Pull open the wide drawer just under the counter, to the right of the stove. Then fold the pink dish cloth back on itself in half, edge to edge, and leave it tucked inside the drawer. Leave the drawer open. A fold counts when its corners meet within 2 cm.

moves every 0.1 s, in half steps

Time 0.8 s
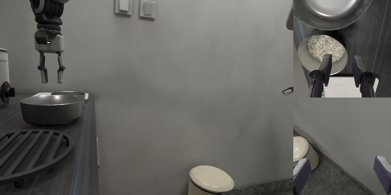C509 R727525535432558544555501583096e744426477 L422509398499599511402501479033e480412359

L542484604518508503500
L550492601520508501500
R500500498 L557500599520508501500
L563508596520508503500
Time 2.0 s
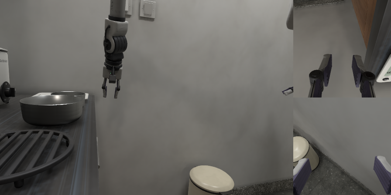C509 R727525535432558544555502583096e743426477 L462528438486591539402491485033e483407385

L553550464499494516500
L552562444498494522500
L547564427496494526500
L539560413493492529500
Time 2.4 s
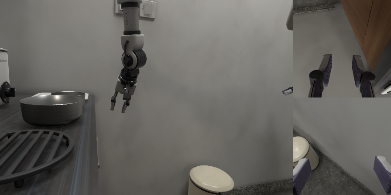C509 R727525535432558545555501583096e744426477 L471540426470588537405476481033e484414391

L530554406489492531500
L521546398489494533500
L512538392486494534500
L506528388486494536500
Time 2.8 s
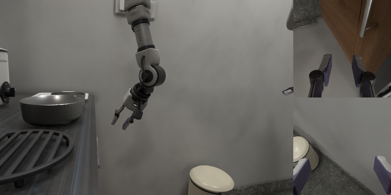C509 R727525535432558544555501583096e744426477 L475549405449581528414453479033e487427399

L502522387486494536500
L499514394488494535500
L496508412491494531500
L497502435494494523500
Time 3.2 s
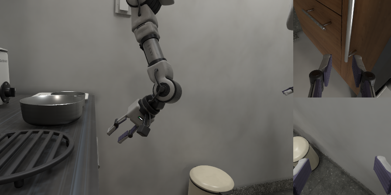C509 R727525535432558544555501583096e744426477 L475552385431570520428434481033e492442402

L496500461496496513500
hold
L499500496500498502500
hold
